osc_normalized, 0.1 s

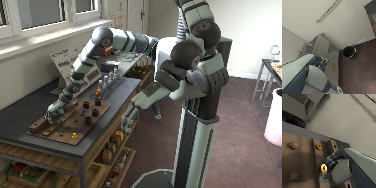R 586 -244 34, 1 0 -100, 100 -4 1, 26, tips 13 20 104, 19 58 105, 5 60 105, -8 34 55. L 408 353 344, 0 0 -100, -100 0 0, 81, tips 13 10 103, 18 -89 104, 3 -89 105, -11 -90 102. Base. Camera 631 789 662, -40 -81 -43, -91 42 5

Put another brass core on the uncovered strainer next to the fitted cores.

[0.000, 0.000, -0.006, 0.000, 0.000, 0.000, 0.44, 0.000, 0.000, 0.000, 0.000, 0.000, 0.000, 0.000, 0.000, 0.000, 0.000, 0.000, 0.000, 0.000, 0.000, 0.000, 0.000, 0.000, 0.000, -1.00, 0.000, 0.000, 0.000, 0.000, 0.000, 0.000, 0.000, 0.000, 0.000, 0.000, 0.000, 0.000, 0.000, 0.000, 0.000]
